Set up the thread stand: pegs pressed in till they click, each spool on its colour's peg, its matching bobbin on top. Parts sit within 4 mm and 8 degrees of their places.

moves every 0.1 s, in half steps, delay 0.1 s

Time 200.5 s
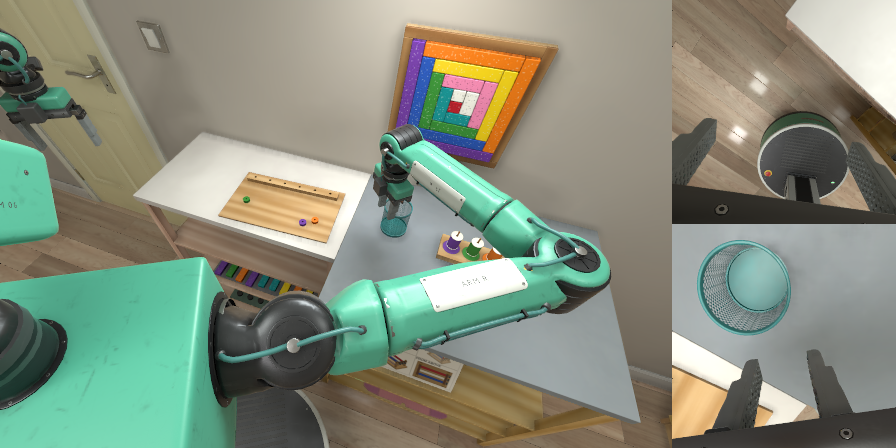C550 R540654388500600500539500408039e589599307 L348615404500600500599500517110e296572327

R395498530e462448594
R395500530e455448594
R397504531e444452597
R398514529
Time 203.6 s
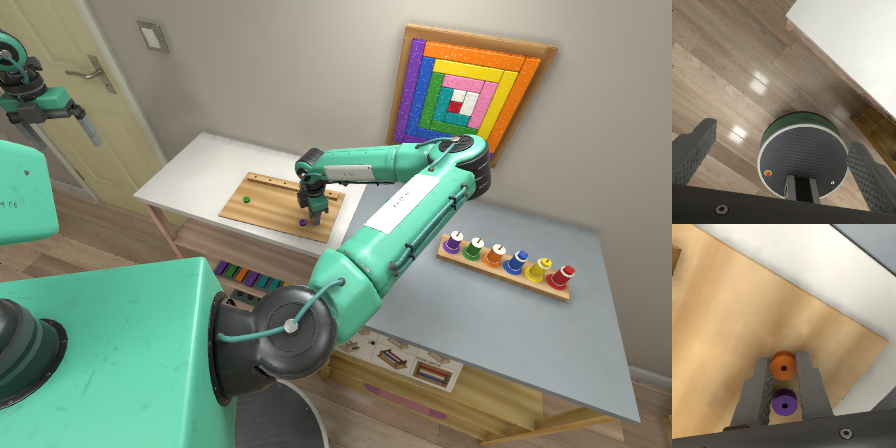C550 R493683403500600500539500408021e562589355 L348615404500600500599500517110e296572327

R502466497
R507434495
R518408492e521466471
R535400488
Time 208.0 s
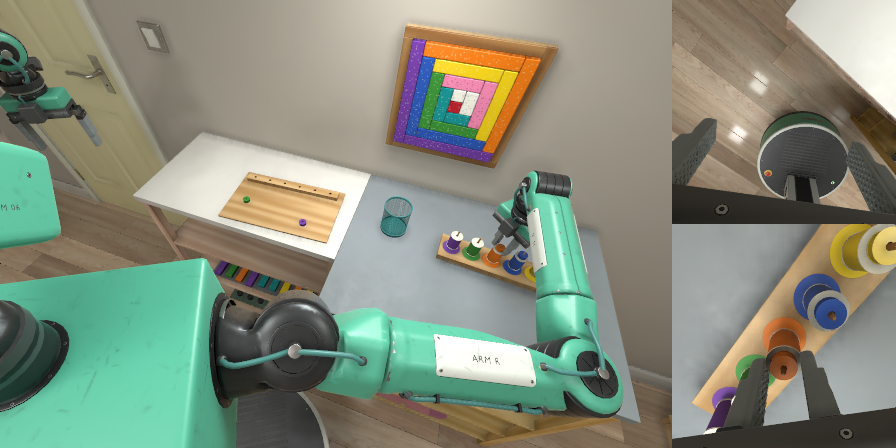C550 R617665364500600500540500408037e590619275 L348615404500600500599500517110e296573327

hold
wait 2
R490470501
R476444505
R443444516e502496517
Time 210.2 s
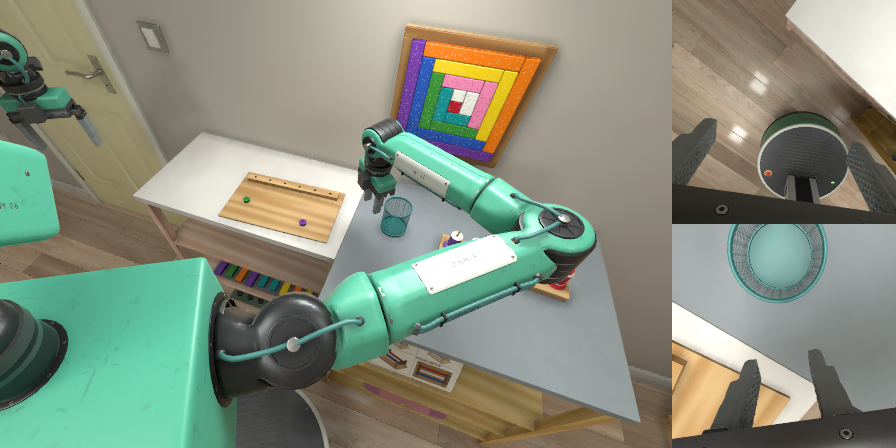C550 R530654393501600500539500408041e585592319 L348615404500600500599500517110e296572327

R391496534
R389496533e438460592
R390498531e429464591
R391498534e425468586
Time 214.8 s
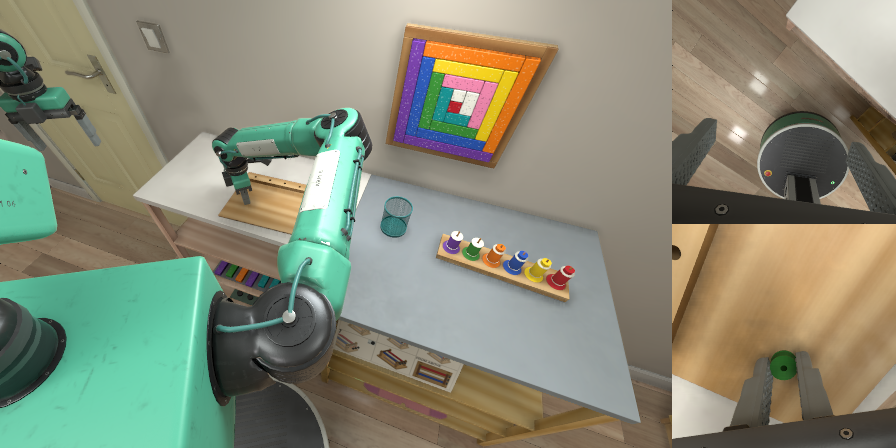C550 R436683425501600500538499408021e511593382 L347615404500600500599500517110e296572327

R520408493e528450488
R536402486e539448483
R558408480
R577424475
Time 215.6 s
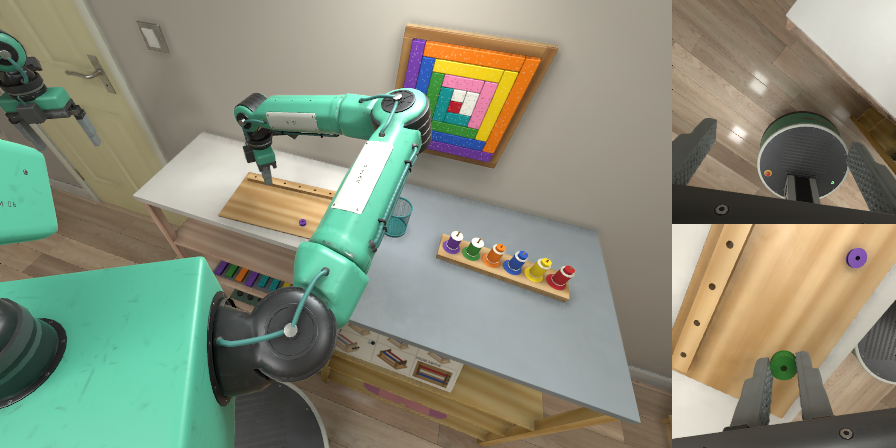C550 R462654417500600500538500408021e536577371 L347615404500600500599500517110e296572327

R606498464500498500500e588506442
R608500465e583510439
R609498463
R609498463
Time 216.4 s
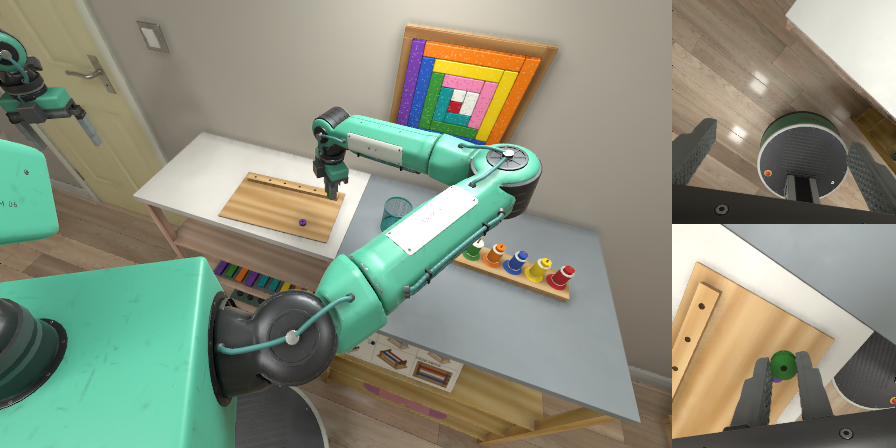C550 R511654401499600500539501408021e577585336 L348615404500600500599500517110e296572327

R606498464
R606496464
R608498465
R606498464
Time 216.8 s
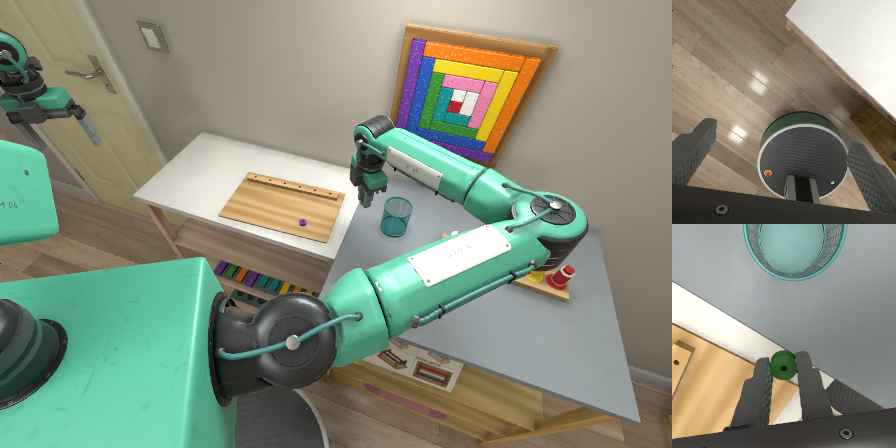C550 R531654394499600500539500408021e585591321 L348615404500600500599500517110e296572327

R606498464
R606496464
R605496466501498498500
R605498466e507538439
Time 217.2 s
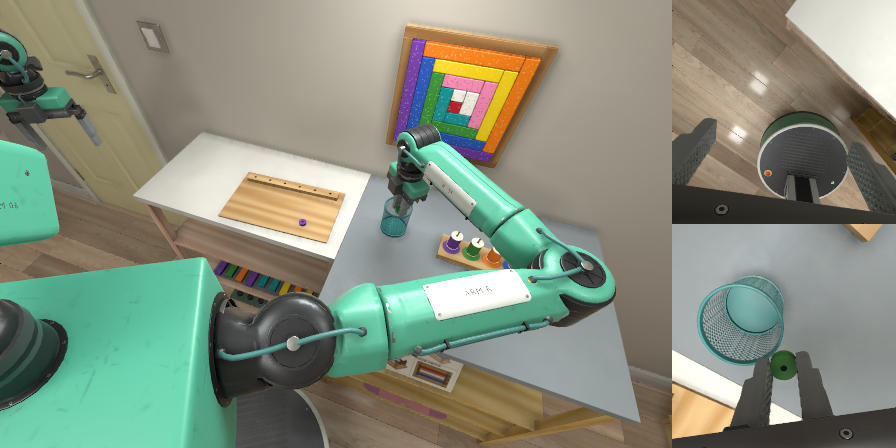C550 R554654386499600500539500408021e590601303 L348615404500600500599500517110e296572327

R606498464499500497500e504538445
R604496463e501536450
R606496464
R606498464
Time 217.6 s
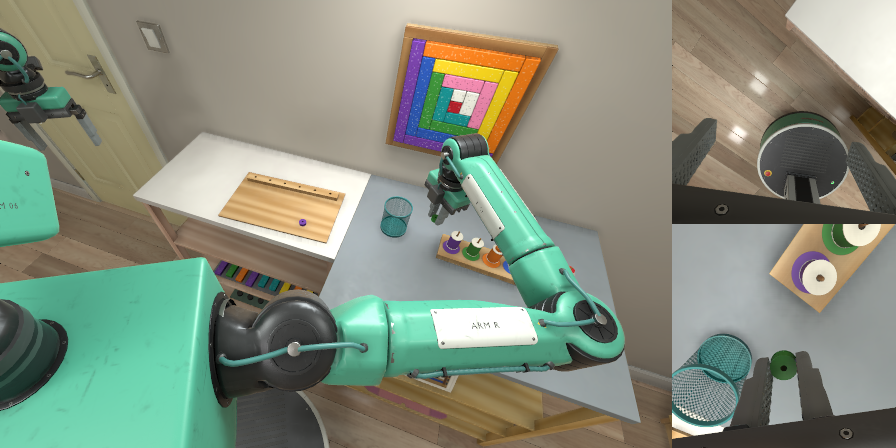C550 R577654378499600500540500408021e591610289 L348615404500600500599500517110e296572327

R604498463
R598496466e497518473
R580496472e497516485
R559498481
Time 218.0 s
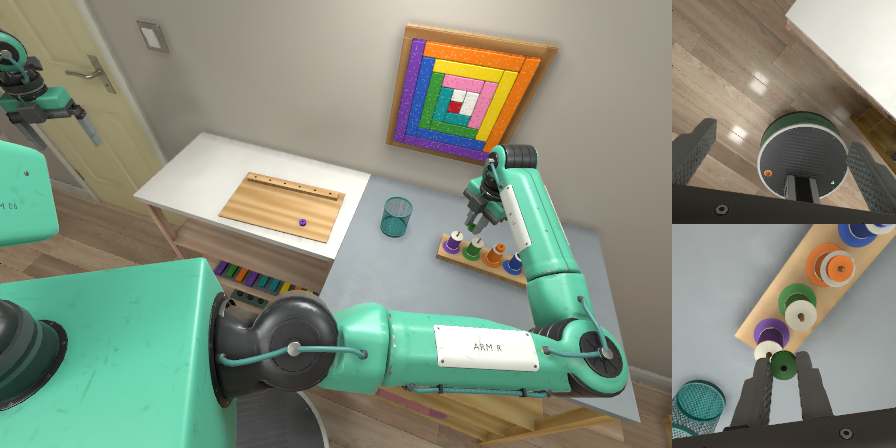C550 R600654370499600500540500408021e591615280 L348615404500600500599500517110e296572327

R532498488
R507496495501500498500
hold
R497496498
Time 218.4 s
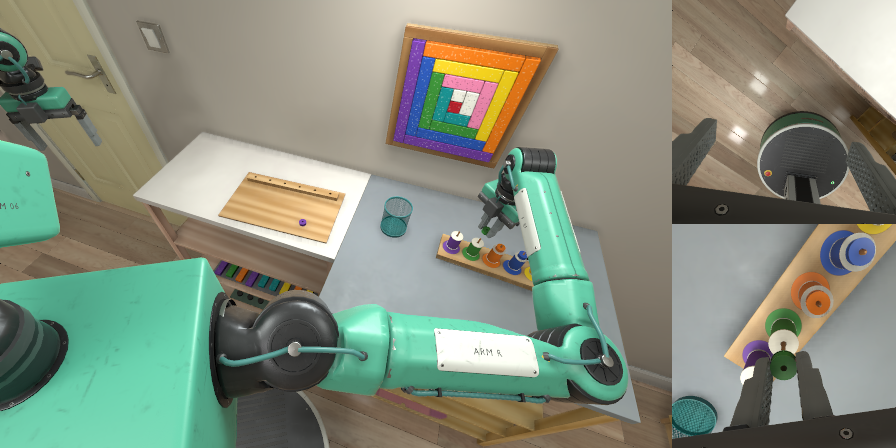C550 R605654369500600500540500408021e591615279 L348615404500600500599500517110e296572327

hold
hold
R496498500
R494496499
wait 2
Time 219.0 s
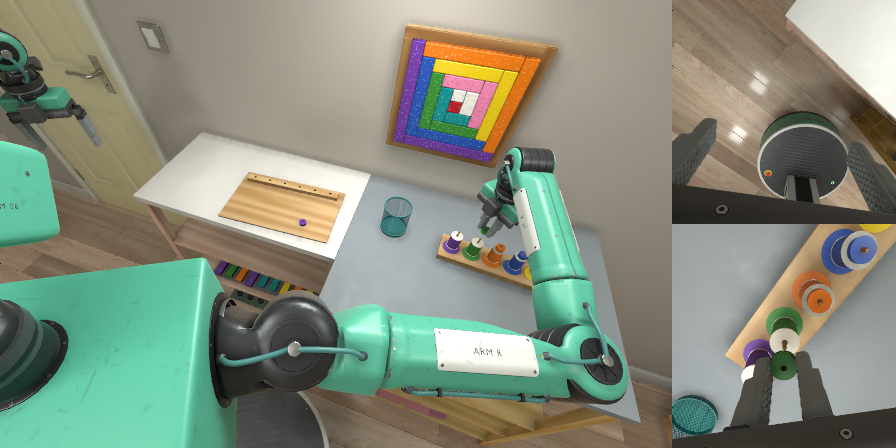C550 R604654369500600500540500408021e591615279 L348615404500600500599500517110e296572327

hold
R499514497
R499528497
R499530497
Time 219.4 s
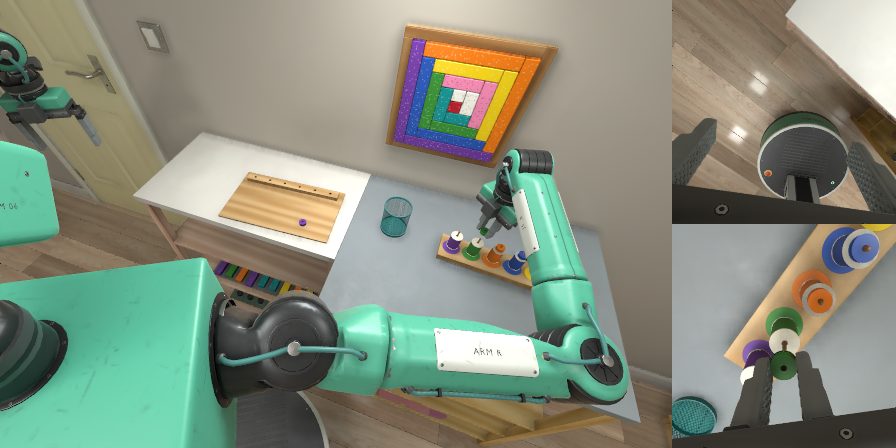C550 R604657369500600500540500408021e591615278 L348615404500600500599500517110e296572327

R499522497
R499516497
R499514497
R498516499e499506502
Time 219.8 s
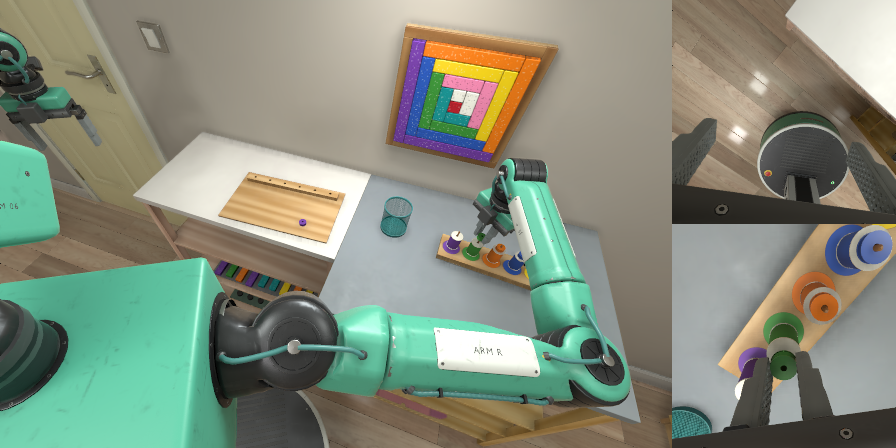C550 R604661369500600500540500408021e591615278 L348615404500600500599500517110e296572327

R498520496
R498516496
R499510497500500500518
hold
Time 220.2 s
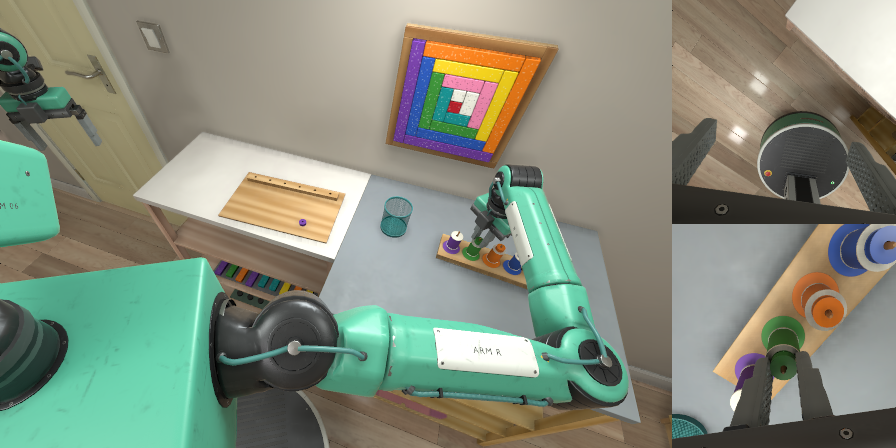C550 R604666369500600500540500408027e591616277 L348615404500600500599500517110e296572327

hold
hold
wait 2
R491470499
R477444503
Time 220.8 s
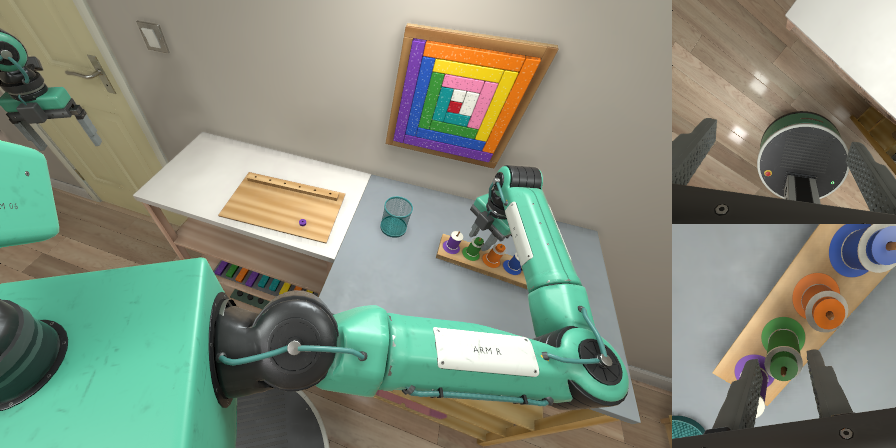C550 R604665369499600500539500408039e591616277 L348615404500600500599500517110e296572327

R445444512e502494517
R413460519e502492524
R396476525e503488532
R392488524
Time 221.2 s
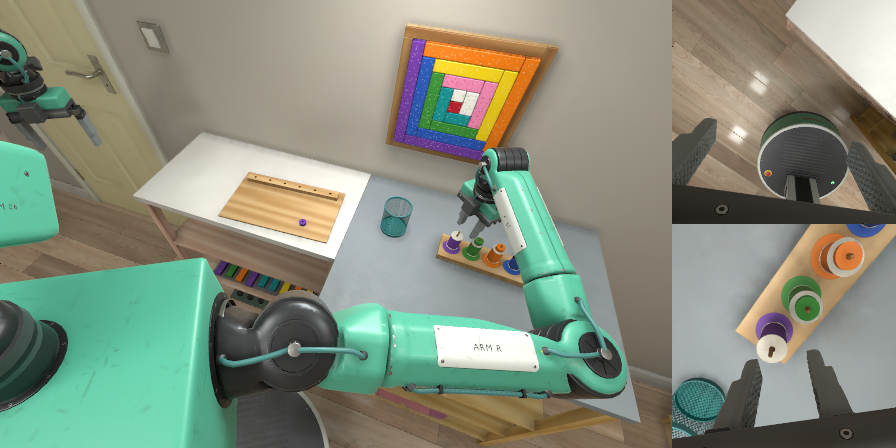C550 R591655373500600500540500408039e591615280 L348615404500600500599500517110e296572327

R389492524
R389496524
R389498524
R389498524
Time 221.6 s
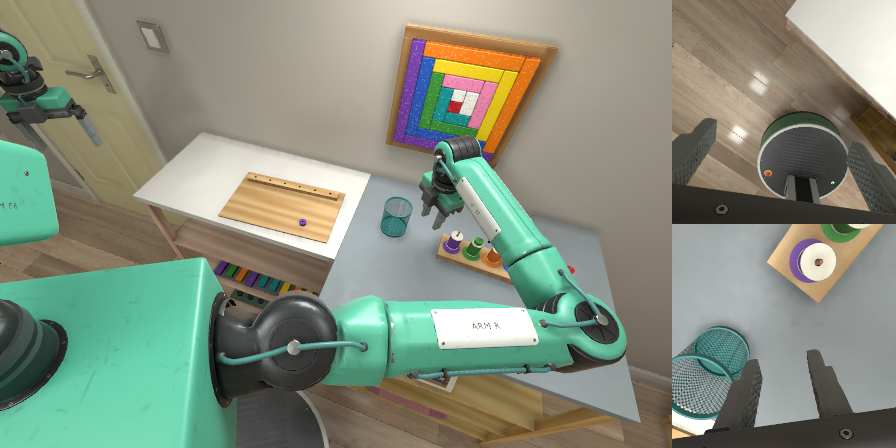C550 R568654379501600500539500408039e592609288 L348615404500600500599500517110e296572327

R389498524499498502500
R391498525
R389498524
R389498524
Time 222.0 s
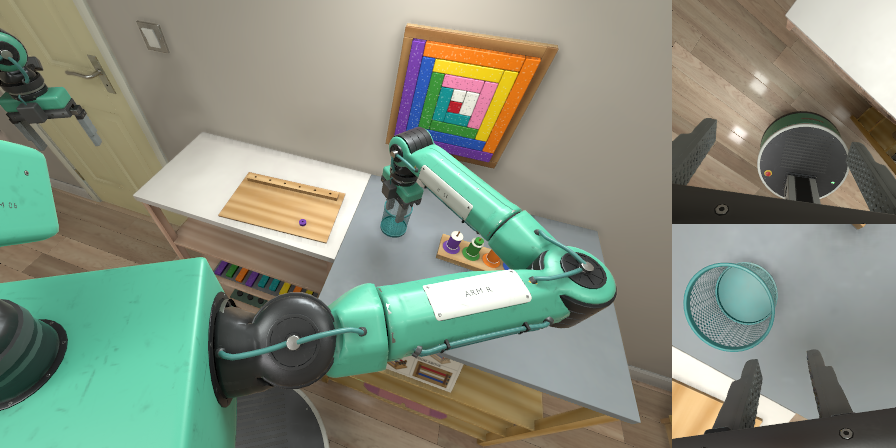C550 R545654385501600499540499408039e590601302 L348615404500600500599500517110e296572327

R391498525e471448587
R391498525e462444594
R391494525
R389498524
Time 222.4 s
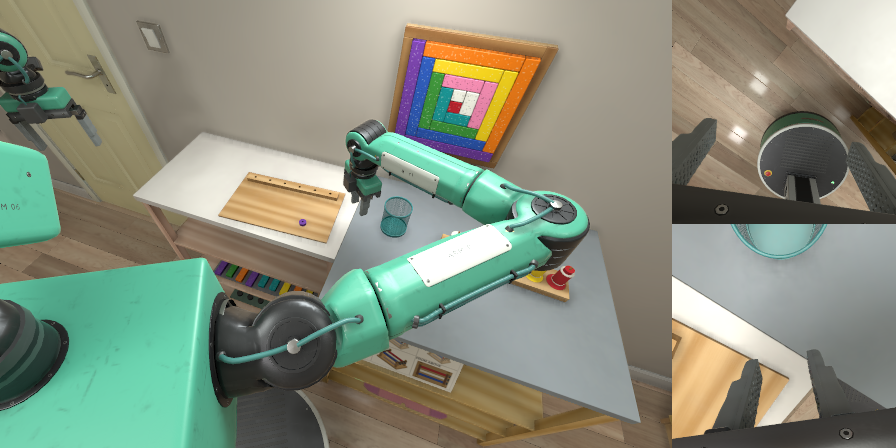C550 R521654391501600500540499408039e585591321 L348615404500600500599500517110e296573327

R392504524
R394512525
R399530523501498503500e430480589
R407546521e430488582
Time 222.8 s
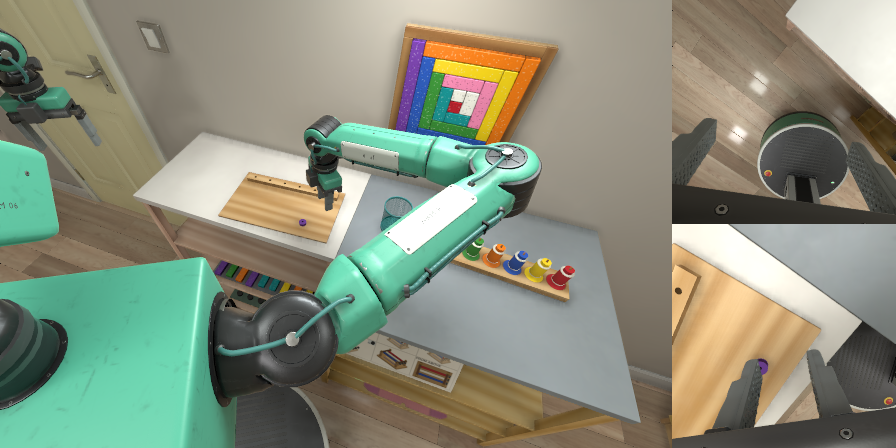C550 R498657397501600500540499409039e573583341 L348615404500600500599500517110e296572327

R428568517e436508572
R447582511e448522558
R472576505
R490558501
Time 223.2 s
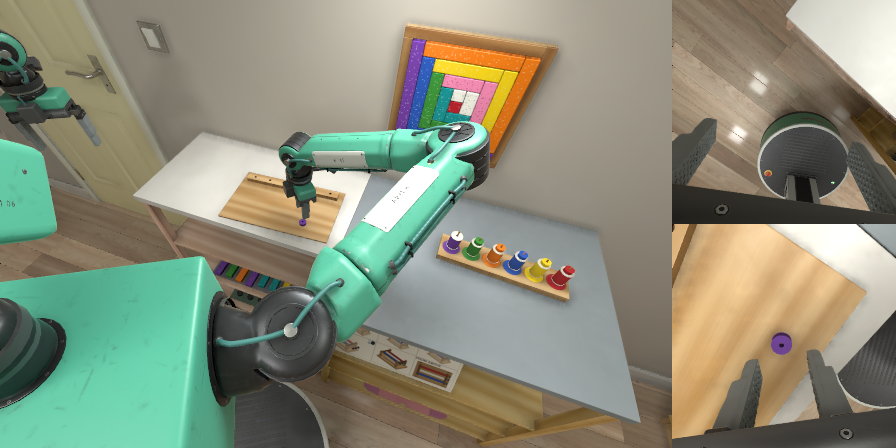C550 R483674401500600499541499409039e558585357 L347615404500600500599500517110e296572327

R498530499
R501508498
R501498498
hold
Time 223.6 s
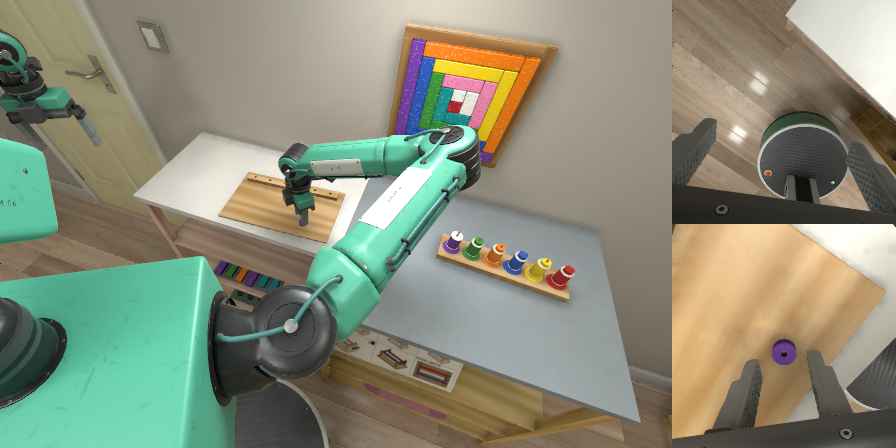C550 R483678401500600500541500409039e558587358 L348615404500600500599500517110e296572327

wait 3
R502498497
hold
R501498498
hold
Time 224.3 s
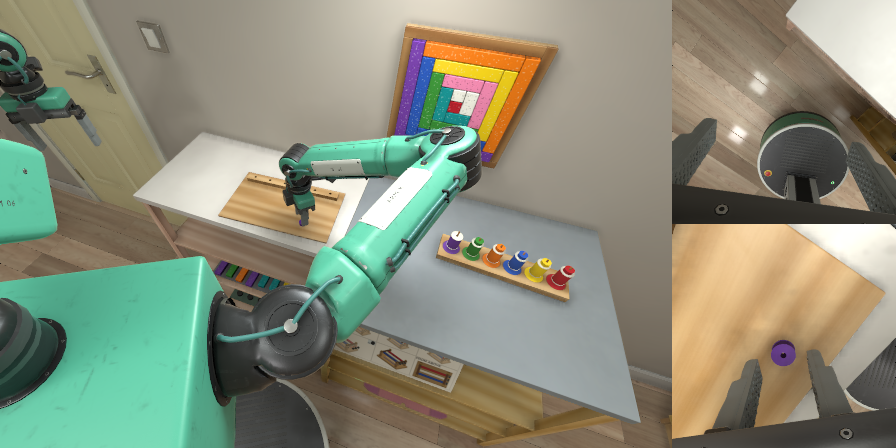C550 R484678401500600500541500409039e558587358 L348615404500600500599500517110e296572327

hold
R498510499
R500522500
R501524498
R499518497
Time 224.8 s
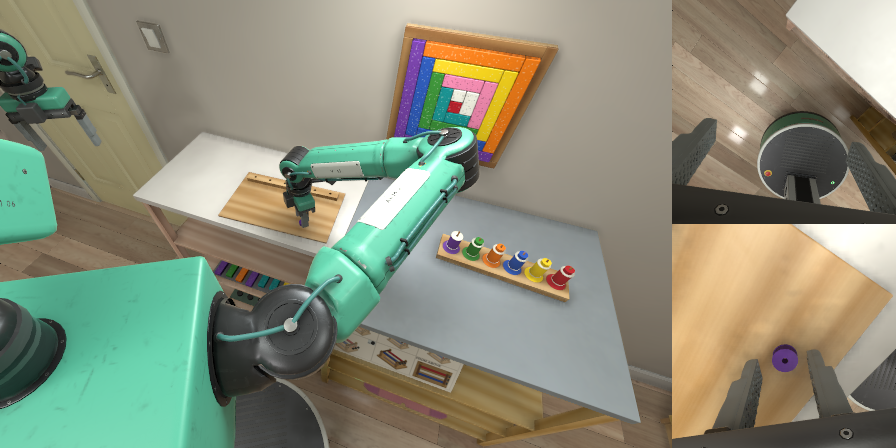C550 R484681401500600500541500409039e558588359 L347615404500600500599500517110e296572327

R499510497
R499504497
hold
hold
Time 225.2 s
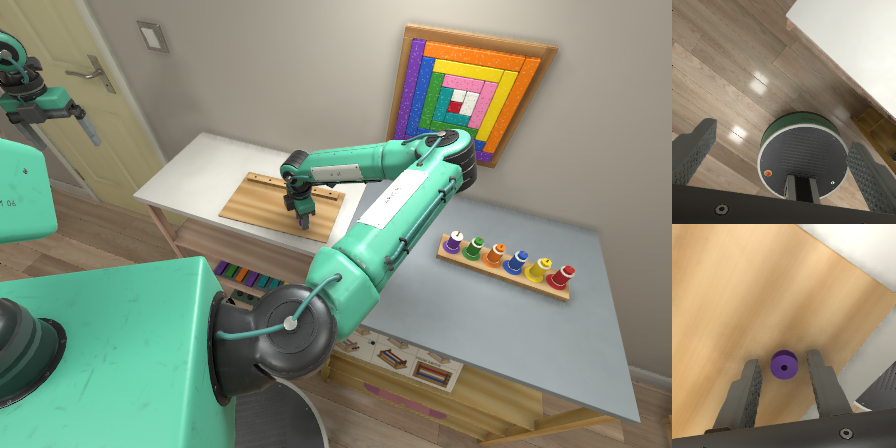C550 R483683401500600500541500409039e557589359 L348615404500600500599500517110e296572327

R501498498500500500479
hold
hold
hold
hold
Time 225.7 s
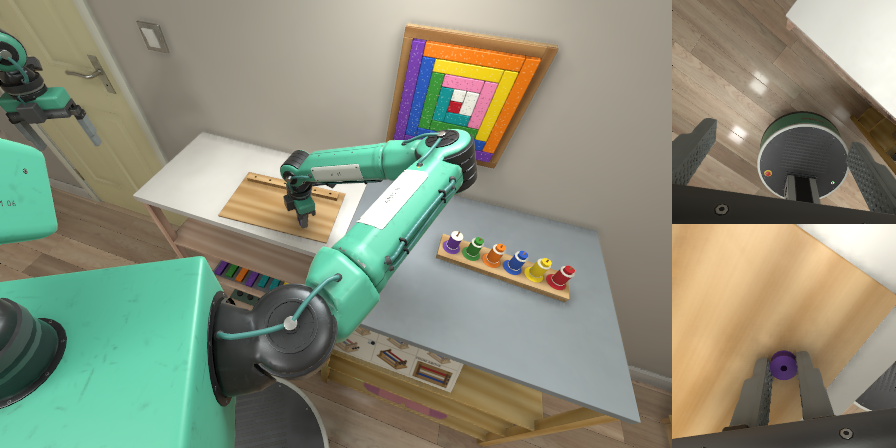C550 R484683401500600500541500409021e557589359 L347615404500600500599500517110e296572327

R498498499500500500496
hold
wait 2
R504470498
R506438497e510474487
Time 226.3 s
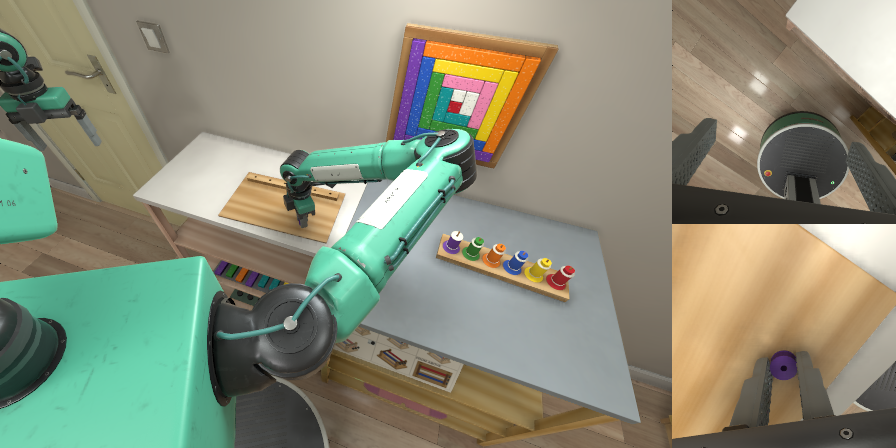C550 R483683401500600500541500409021e557589359 L347615404500600500599500517110e296572327

R517412494e518464476
R531404490e530466464
R552408486
R571422481
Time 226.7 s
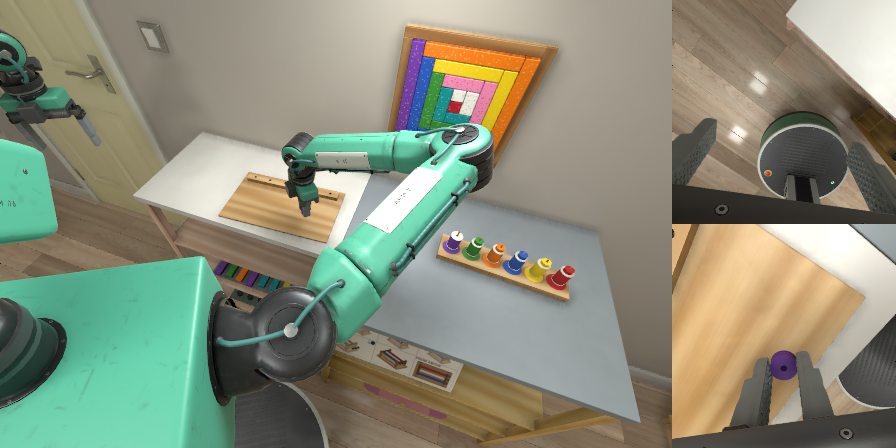C550 R487667400500600500541500409021e562583353 L347615404500600500599500517110e296572327

R588444479
R597464475
R604480475
R604492475501502498500
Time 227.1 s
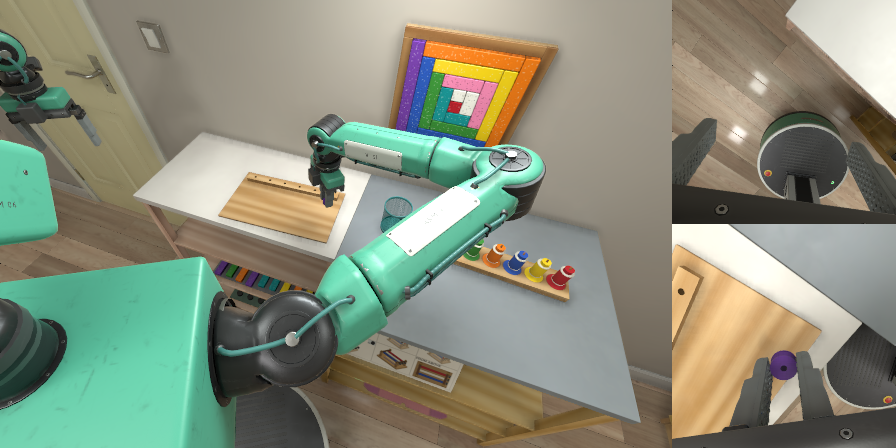C550 R505654396499600500541500409021e576584337 L348615404500600500599500517110e296572327

R604496475
R604498475
R604498475
R604498475499500497500
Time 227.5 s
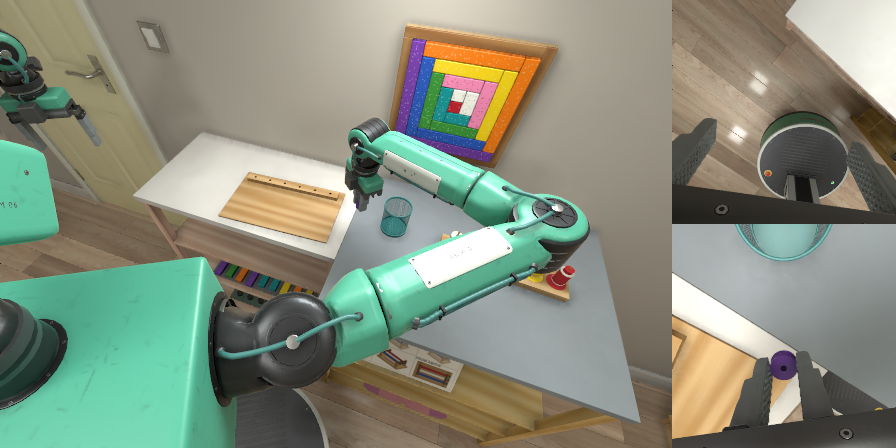C550 R528653391499600500540501409021e586593318 L348615404500600500599500517110e296572327

R604498475
R604498475
R605498473e509538436
R604498475e506540446
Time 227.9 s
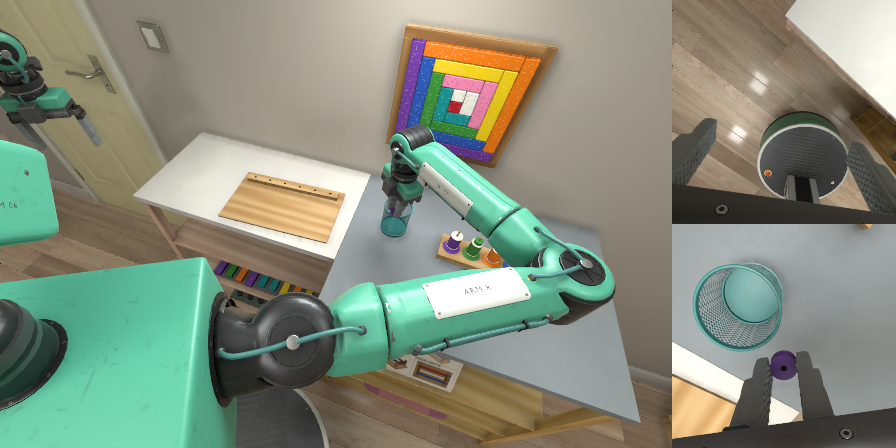C550 R550654385499600500540500409021e591601301 L348615404500600500599500517110e296572327

R604496475501502498500e503538451
R604496475e501530459
R602496475
R597498475
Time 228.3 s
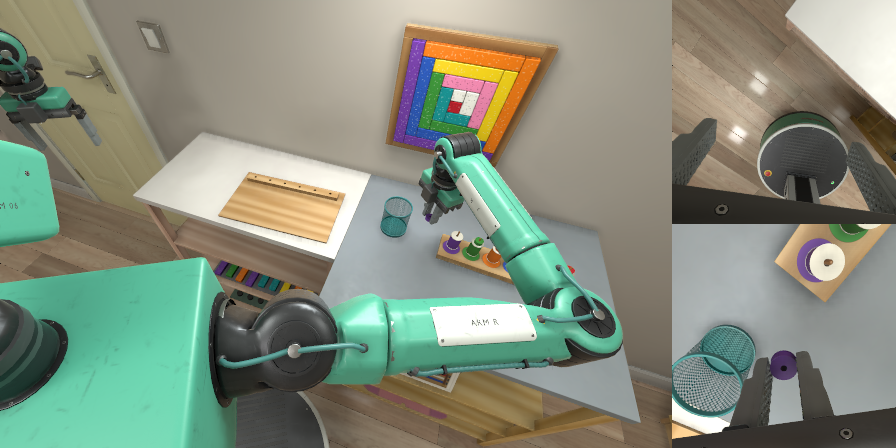C550 R573654379499600500540500408021e591610289 L348615404500600500599500517110e296572327

R579498478
R556496486
R529496494
hold
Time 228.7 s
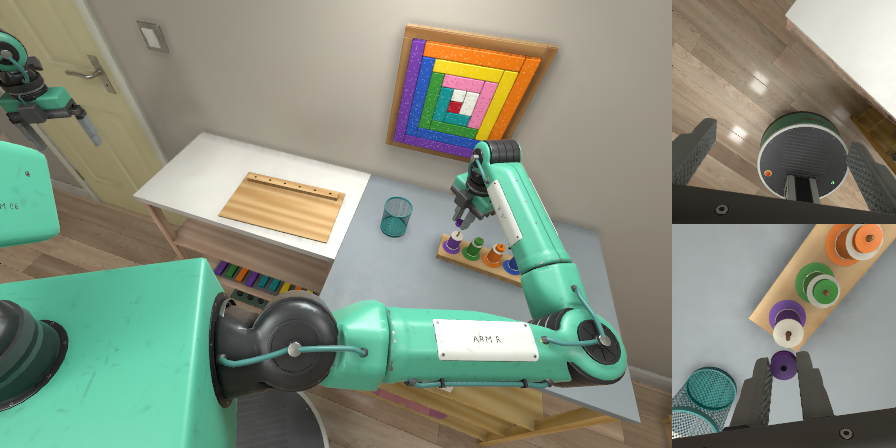C550 R591654375499600500540500408021e591613283 L348615404500600500599500517110e296572327

R499496497
R498496496
R498500496
R497512498e499506502
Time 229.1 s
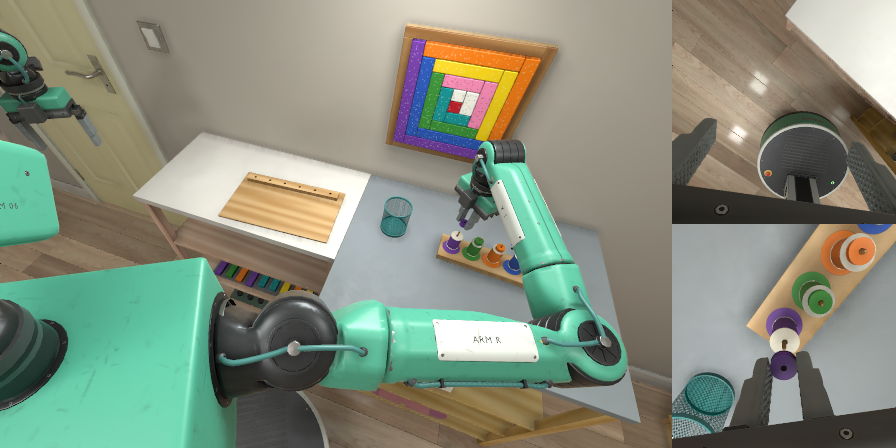C550 R592654375500600500540500408021e591613283 L348615404500600500599500517110e296572327

R497524498
R498528496
R498524496
R499516497
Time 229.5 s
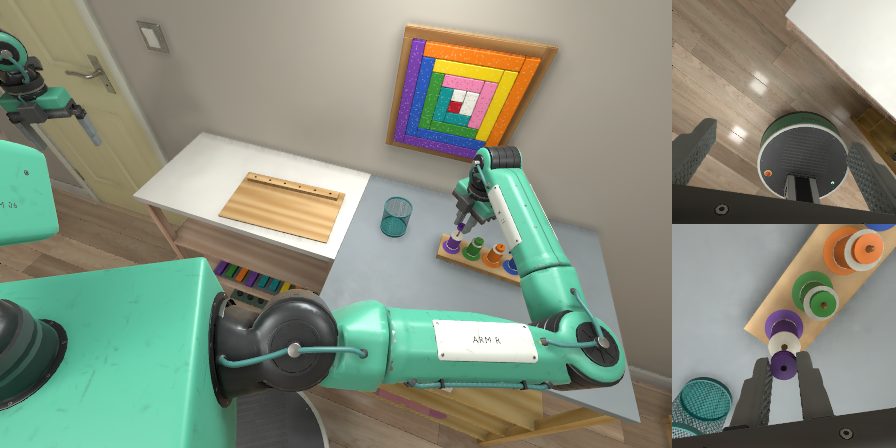C550 R592658375500600500540500408021e591614283 L348615404500600500599500517110e296572327

R498514499
R498518499
R499520497
R499516497
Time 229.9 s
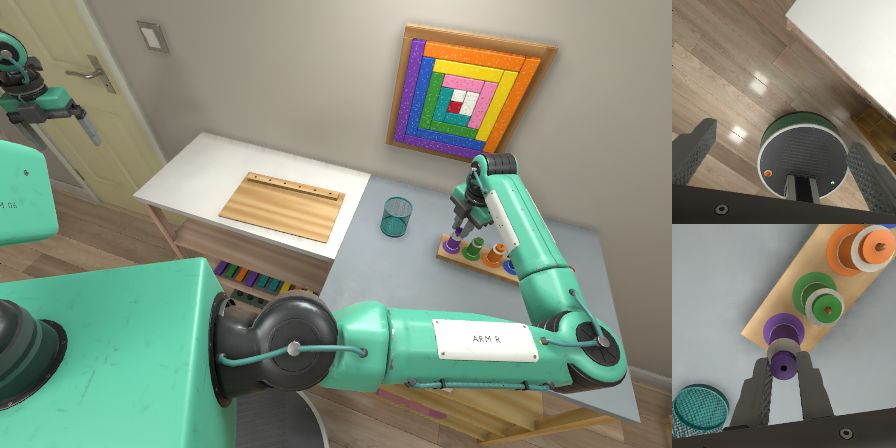C550 R592663375500600500540500408021e591613282 L348615404500600500599500517110e296572327

R499510497501500498517
hold
R497498498500500500500
hold
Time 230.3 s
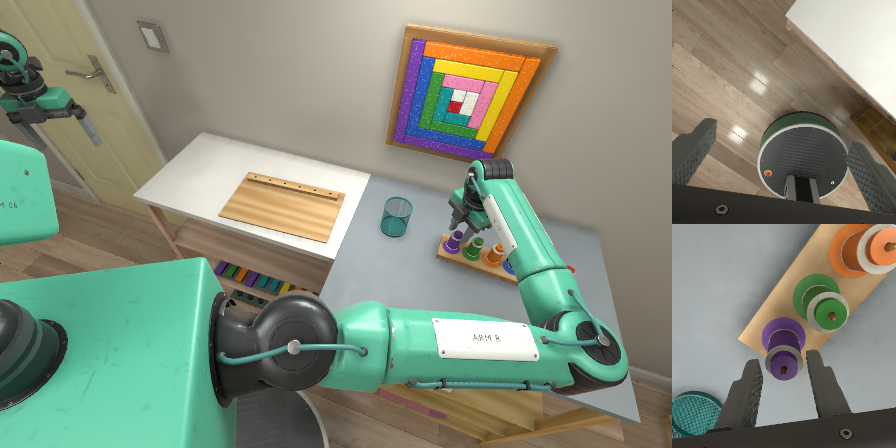C550 R592666375500600500540500408038e591613282 L348615404500600500599500517110e296572327

hold
R499498497
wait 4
R497496498
hold
hold
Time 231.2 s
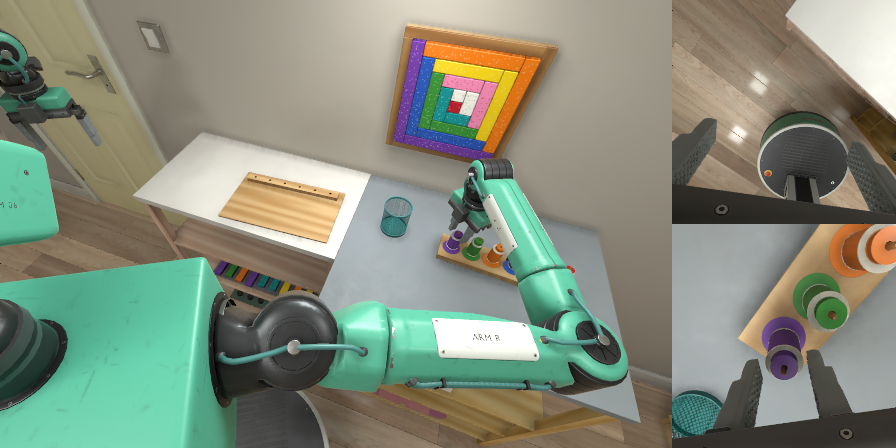C550 R592666375500600500540500408038e591613282 L348615404500600500599500517110e296572327

hold
R498470496e500504504
R499440495e500504504
R501418489e500502504
